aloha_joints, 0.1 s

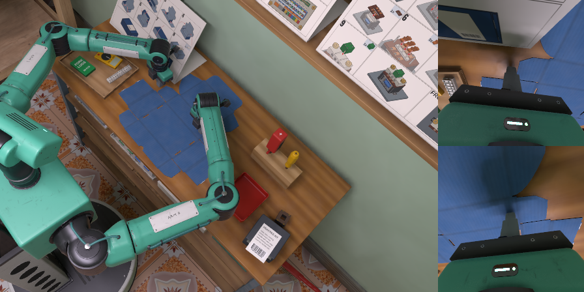R joints 88 19 -94 78 -91 85 -121, 666 -53 19, 0 0 -100, 1 -100 0, 0. L joints 80 37 -81 86 82 -92 48, 665 218 20, 0 0 -100, 0 -100 0, 0. Torso joints 538. Base. Camera 79 -548 1446, 37 25 -89, 75 -65 13
[1.394, 0.650, -1.419, 1.493, 1.423, -1.600, 0.832, 0.00, 1.529, 0.328, -1.632, 1.357, -1.592, 1.486, -2.116, 0.00, 0.538, 0.000, 0.000, 0.000]

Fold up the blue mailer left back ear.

[1.377, 0.647, -1.423, 1.488, 1.410, -1.584, 0.830, 0.00, 1.515, 0.325, -1.639, 1.349, -1.603, 1.472, -2.120, 0.00, 0.538, 0.000, 0.000, 0.000]
